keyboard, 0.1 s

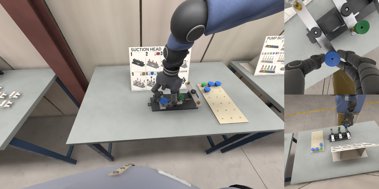R 112 431 333, 1 100 0, 82 -1 -57, 23, tips 0 -25 176, 15 22 177, -15 21 177. Base. Camera 577, 0 76 66, 100 0 0

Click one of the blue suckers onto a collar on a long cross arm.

> x15
